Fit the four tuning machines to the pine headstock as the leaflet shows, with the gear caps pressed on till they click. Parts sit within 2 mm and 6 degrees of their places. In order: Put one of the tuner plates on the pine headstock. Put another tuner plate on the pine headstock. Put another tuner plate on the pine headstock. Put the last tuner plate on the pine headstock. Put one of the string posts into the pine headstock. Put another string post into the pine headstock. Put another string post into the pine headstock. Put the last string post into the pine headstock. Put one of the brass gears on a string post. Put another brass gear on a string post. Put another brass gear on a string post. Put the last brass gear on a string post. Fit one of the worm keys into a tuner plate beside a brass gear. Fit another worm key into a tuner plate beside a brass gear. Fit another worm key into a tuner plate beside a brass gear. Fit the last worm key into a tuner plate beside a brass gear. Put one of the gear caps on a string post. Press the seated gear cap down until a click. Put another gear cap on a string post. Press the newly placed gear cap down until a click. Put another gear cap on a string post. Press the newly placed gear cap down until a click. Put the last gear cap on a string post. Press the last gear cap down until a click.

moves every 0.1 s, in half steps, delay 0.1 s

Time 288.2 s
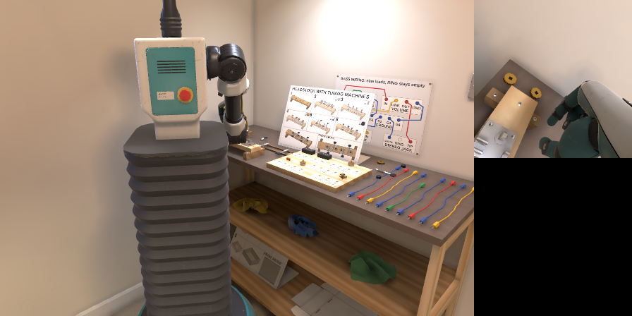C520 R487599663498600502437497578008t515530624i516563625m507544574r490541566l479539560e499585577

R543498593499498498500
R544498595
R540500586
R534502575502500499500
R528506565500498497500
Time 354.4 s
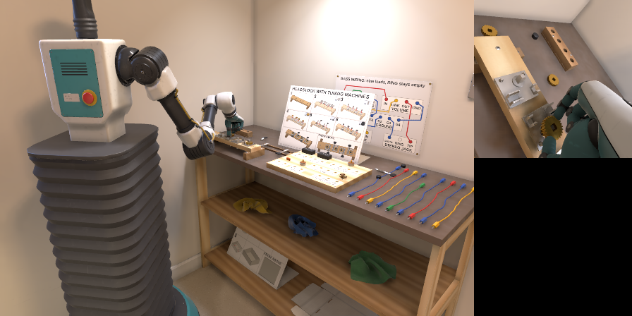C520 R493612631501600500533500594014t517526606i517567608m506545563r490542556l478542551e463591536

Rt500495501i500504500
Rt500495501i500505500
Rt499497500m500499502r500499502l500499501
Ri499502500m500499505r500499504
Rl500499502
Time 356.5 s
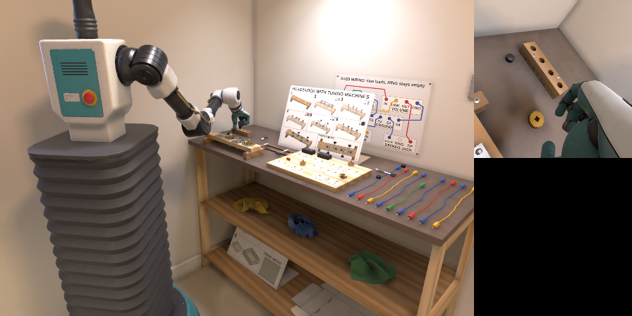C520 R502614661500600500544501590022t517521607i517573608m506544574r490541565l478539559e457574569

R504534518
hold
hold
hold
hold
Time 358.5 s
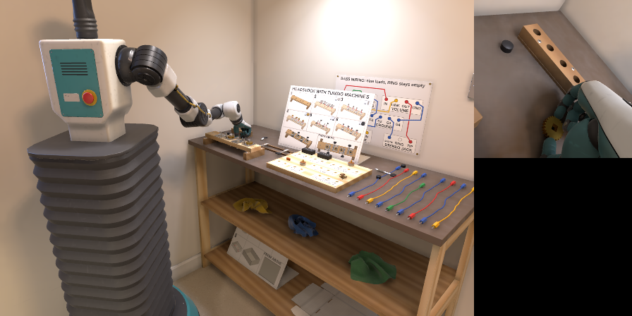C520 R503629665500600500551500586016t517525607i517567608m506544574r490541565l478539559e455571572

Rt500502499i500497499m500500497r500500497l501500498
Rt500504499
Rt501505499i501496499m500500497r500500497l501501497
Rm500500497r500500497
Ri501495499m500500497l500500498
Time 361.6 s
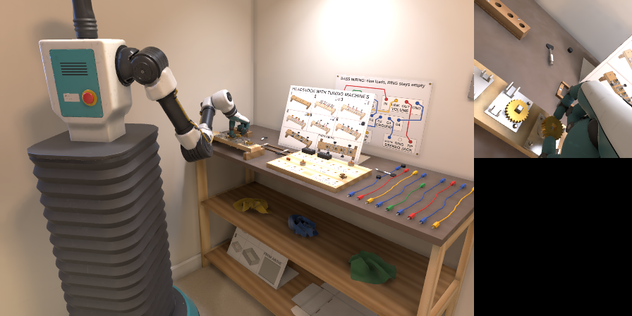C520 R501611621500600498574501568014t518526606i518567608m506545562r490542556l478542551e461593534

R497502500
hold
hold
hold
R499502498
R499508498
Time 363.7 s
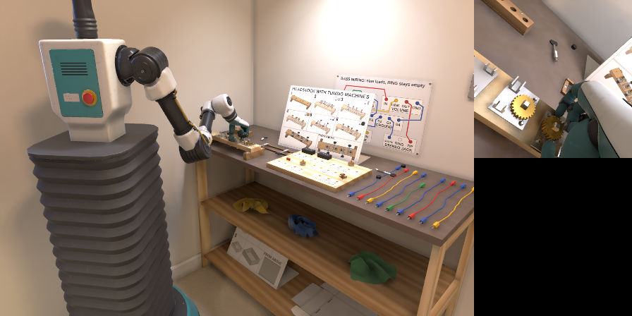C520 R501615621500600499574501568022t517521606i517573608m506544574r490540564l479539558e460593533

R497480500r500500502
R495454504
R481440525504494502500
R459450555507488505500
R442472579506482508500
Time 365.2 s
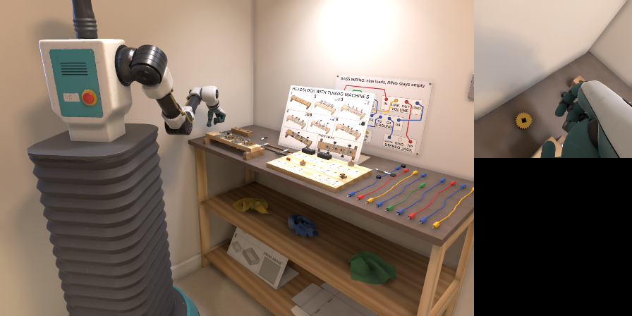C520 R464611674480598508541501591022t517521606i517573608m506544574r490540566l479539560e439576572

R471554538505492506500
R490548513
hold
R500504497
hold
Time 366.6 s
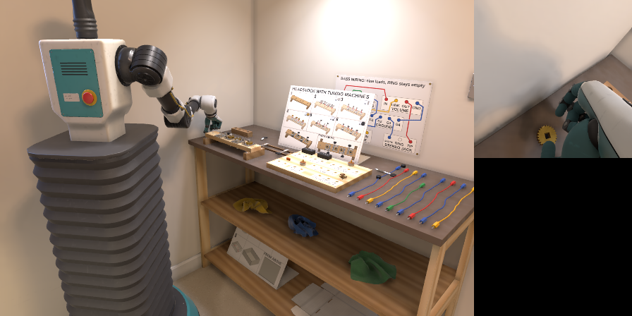C520 R461622679477597510544501590022t517521606i517573608m506544574r490540566l479539560e437573575

R499528498
R499522498
R498514497
R499506498
hold
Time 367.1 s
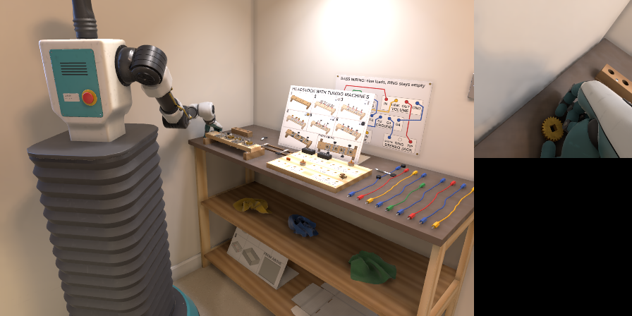C520 R461629679478597512550500586022t517521606i517573607m506544574r490540566l479539560e437573575

hold
Rt500505500i500495500
hold
hold
Ri500495500
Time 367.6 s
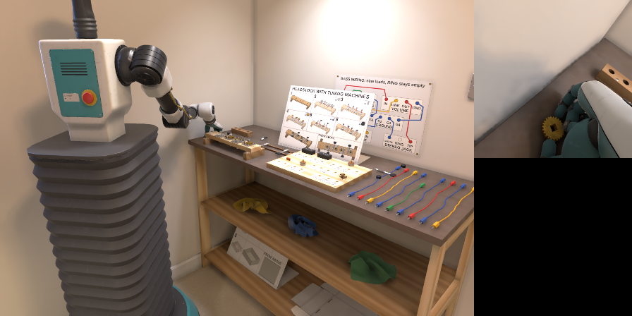C520 R461629679478597512550500586017t517524606i517568607m506544574r490540566l479539560e437573575

hold
Rt500498500i500499500
Rt500501500i500499499m500500499r500501499l500500499
Rt500503499i501497498m500500497r500500497l501500497
hold
Rt500504499i501495499m500500497r500500497
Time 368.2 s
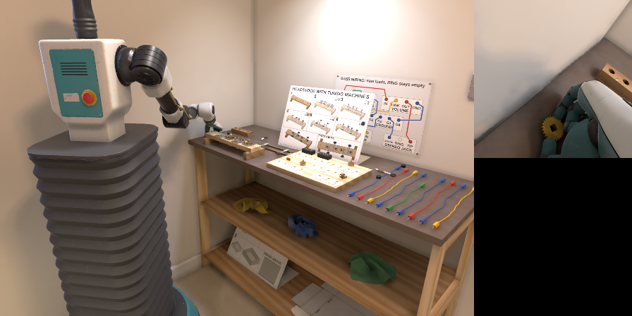C520 R461629679478597512550501586014t517526606i518566607m506544571r490540563l479539557e437573575

Rm500500497r500500497l501500497
Rm500500497
Rm500500497r500500497
Rm500500497r500501497l500500498
R498486497
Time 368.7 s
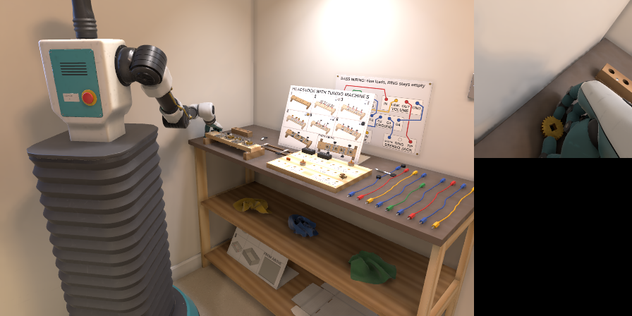C520 R461629679478597512550500586014t517526606i518566608m506544567r490540559l480539554e437573575

R498462497m500500497r500501498l500501498
R503434488503496500500t500502499
R512416473503488500500t500500499i500497499m500501499r499502499l500501500
R524418450500480500500m500500501r499501501l500501501
R532428434500474500500t499501499m500500502
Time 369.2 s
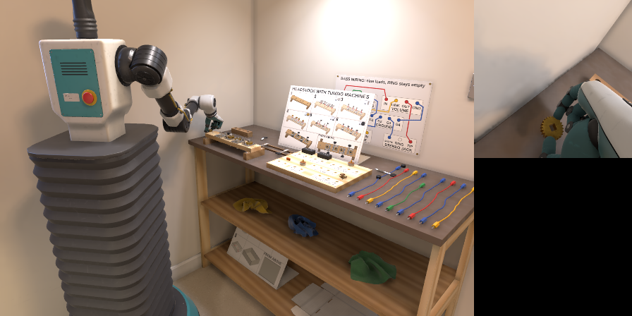C520 R464614674477597512544499590015t518526606i517566608m506544564r490542557l479540553e439577571

R539444421500470500500t500502499i501496498
R543456415498466501500
R544464414497464500500t500503499i501495498m500500499r500500499l500500499
R544470414498464501500m500501498r500501499l500501499
R536486426500470500500r500501498l500501498
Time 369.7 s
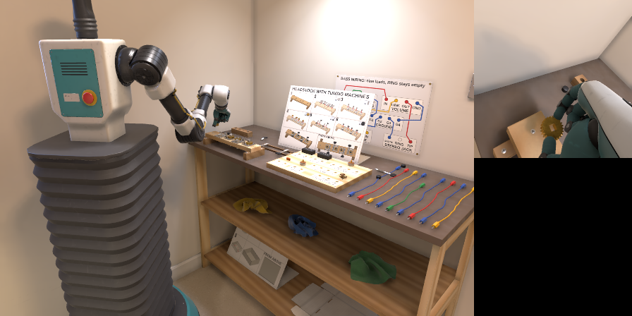C520 R475604653475597505517500598014t518526606i518566608m506544565r490542558l478541553e457584556

R524508450500480500500m500501498
R512518473498488501500
R503512490t500502499i501496499
Rt499500499i500497499m500499502r500500501l501499501
Rm500499503r500499502l501499502
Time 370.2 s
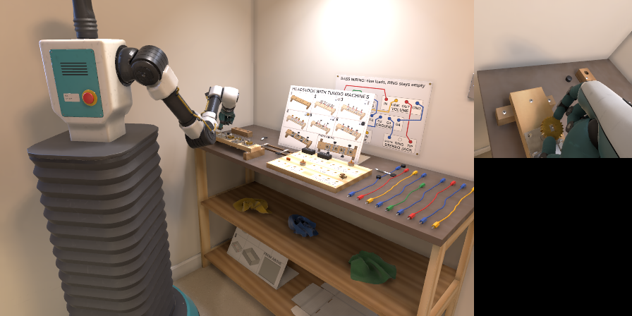C520 R478607646474597502507500600015t517526606i518566608m506545563r490543557l478541551e463585550

Rm500499504r500499503l501499503
Rt500501499
R503506500
R504518502499502498500
R501518502
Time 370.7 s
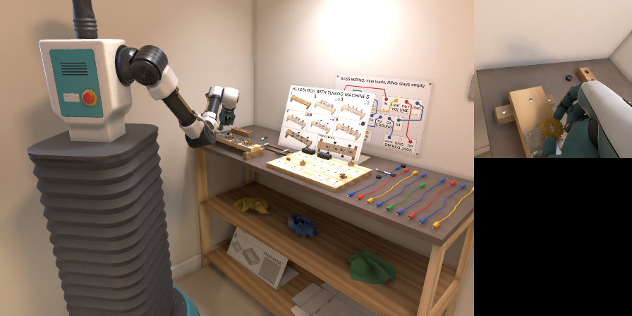C520 R479609646474597501508501600015t517526606i517566608m506544567r490542560l479540554e463585550

R498512501
R499508498
R498508497
R498504497
R497500500
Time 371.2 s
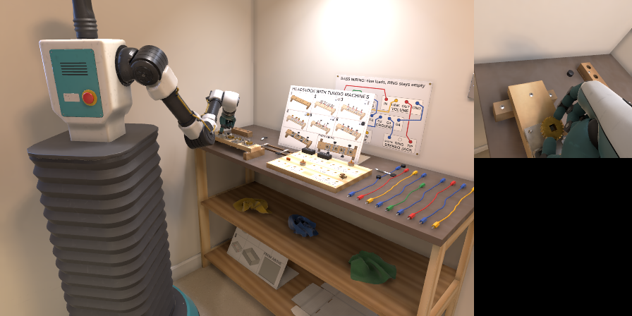C520 R479612647475597501508501600015t517526606i517566608m506544567r490542560l479540554e463585550

hold
hold
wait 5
Rt500501500i500499500
Rt501500500i500499500
Rt500498500i500502500
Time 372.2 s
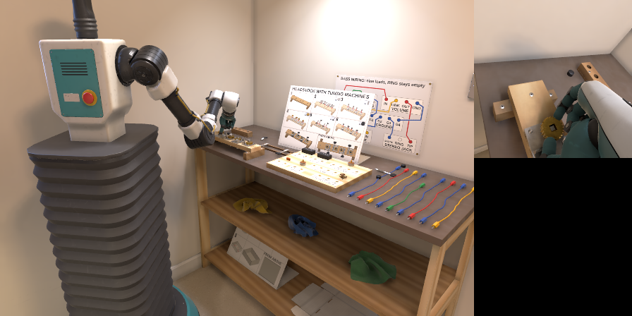C520 R479612647475597501508501600015t517526606i517567608m506544567r490542560l479540554e462585550

Rt499495500i499504499
Ri500504499
hold
Ri500502500m500500502r500500502l500500502
Rm500500504l500499502
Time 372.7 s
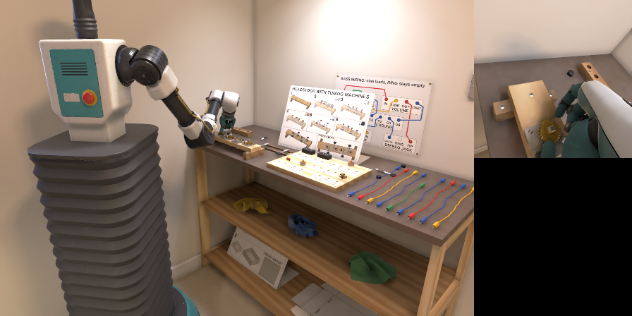C520 R479612647475597501508501600022t516521606i517571607m506544568r490542560l479540555e462585550

Rt500501500l500499502
Rr500500502
Rr500499501l500500501
Rr500499501
hold
R497492500
R500468497500502497500
R505444493500508497500m500500501r500500501l501500501
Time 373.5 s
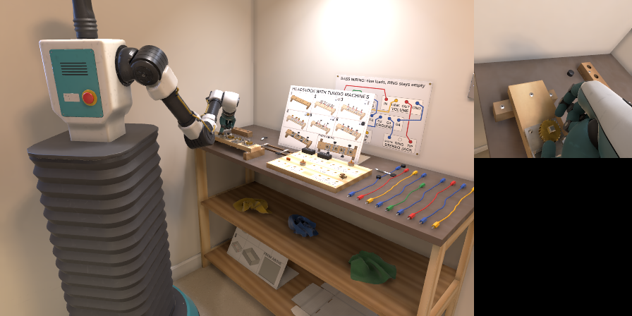C520 R479611647475597501508501600021t516522606i517572607m506544571r490541563l478539557e463585550

R518444484500520497500m500500502r500500502
R529462475500532497500l500500502
R535482470499538496500m500500502r500500502
R536490472499540496500l500500501
R536498472498540497500
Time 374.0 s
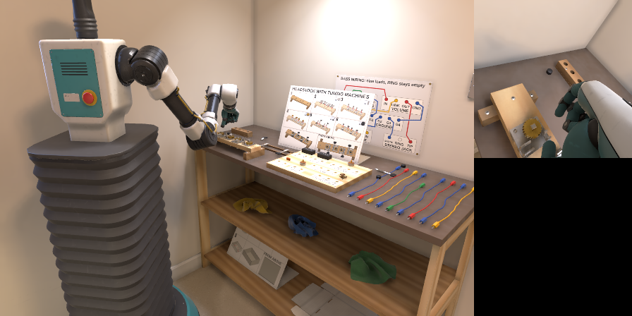C520 R486602642479597507531500595021t516522606i517572607m506544574r490541565l478539559e465586545

R536500472498540497500
R536502472496540495500
R536502472498540494500
R536502472496540495500
R536502472498540497500
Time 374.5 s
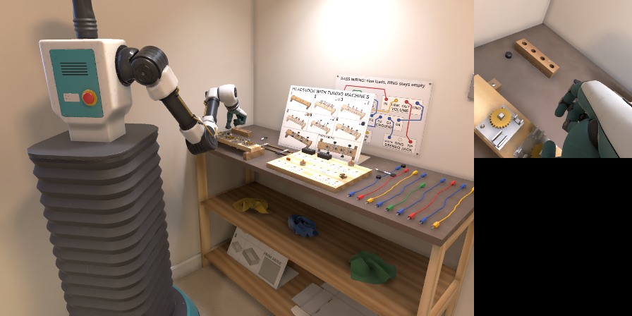C520 R496603635485598511563500578021t516522606i517572607m506544574r490541566l478539559e465588540

R536502472498540497500
R536504472496540495500
R537502473495540497500
R536502474496540498500
R537502473496540498500
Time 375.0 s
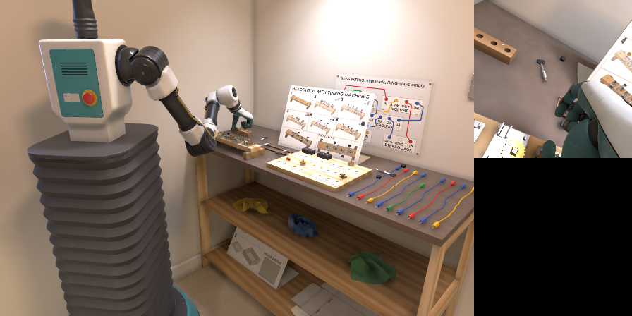C520 R506605629492599513586501551021t516522606i517572607m506544574r490541566l478539559e465589540

R536504474495540497500
R537502473495540497500
R535502473496540498500
R536502472496540498500
R537502473496540498500
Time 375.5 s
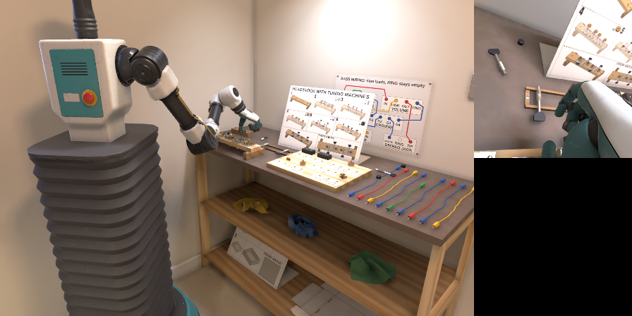C520 R516606622497599511598501518021t516522606i517572607m506544574r490541566l478539559e466587542

R537502473494540499500
R537502473494540499500
R537502473494540499500
R537502473494540499500
R537502473496540501500
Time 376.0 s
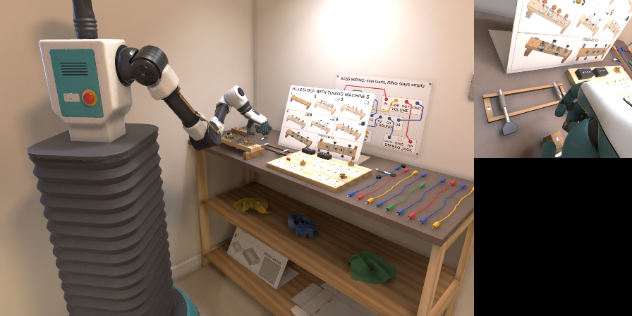C520 R526608615501600507599500483021t516522606i517572607m506544574r490541566l478539559e469583546

R537502473496540501500
R537500473496538501500
R537502473496540501500
R537504473496540501500
R537504473496540501500
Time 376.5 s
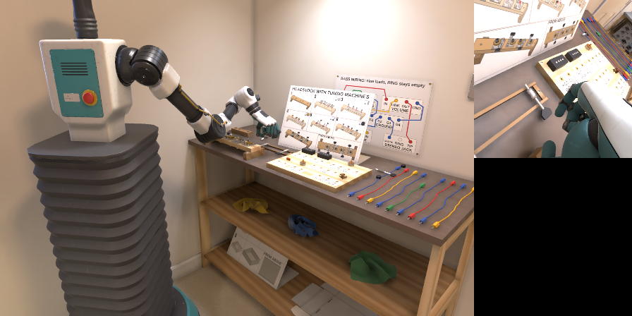C520 R537610609501600503586500450021t516522606i517572607m506544574r490541566l478539559e474577553

R537506473497540502500
R535512473497538502500
R527524479498530501500
R519530485498520501500
R507520492
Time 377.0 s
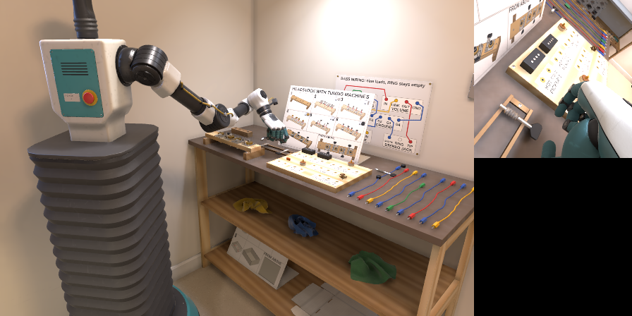C520 R546614603500600500567500426021t516522606i517572607m506544574r490541566l478539559e477569559

R499504496
hold
R498496497
hold
R498508497
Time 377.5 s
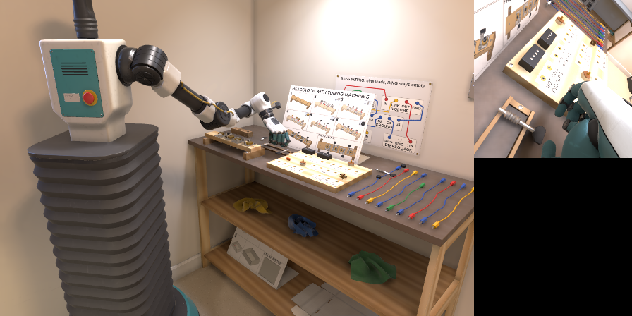C520 R546617602499600500565500424021t516522606i517572607m506544574r490541566l478539559e477569560

R496526498500500497500
R495540497
R496538498502500499500
R496530498
R496518498
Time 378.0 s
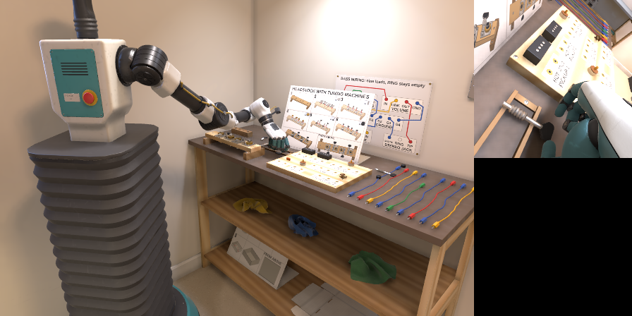C520 R546625602500600500565500424021t516522606i517572607m506544574r490541566l478539559e475569561

R496510498
hold
hold
hold
Rt501505500i500495500
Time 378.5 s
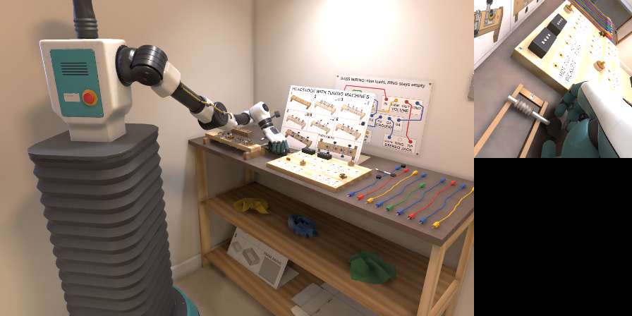C520 R546627602500600500565500424021t516522606i517572607m506544574r490541566l478539559e475569561

hold
hold
Ri500495500
Rt500501500
Rt500502500i500495500
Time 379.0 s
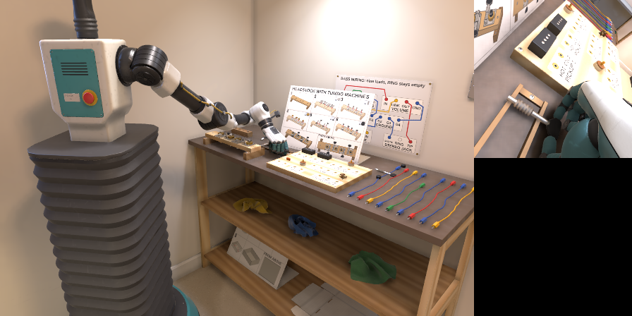C520 R546627602500600500565500424013t517526606i517565608m506544574r490541566l478539559e475569561

Rt500500499i500499499
Rt500504498i501496497m500500498r500500498l501500498
Rt500508497i501493496m500500497r500500497
Rm500500497l501500497
Rt501508497i502491497m500500497r500500497
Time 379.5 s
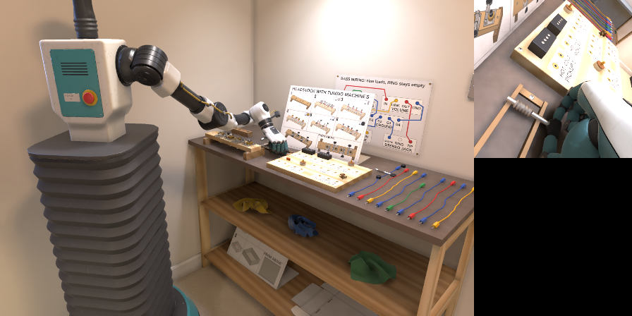C520 R546627602500600500565500424011t517528606i518564607m506544571r490541563l479539557e475569561

Rm500500497r500500497l500500498
Rm500500497l500500498
Ri501490496m500500497r500500497l500500498
hold
Rm500500497r500501497l500501498
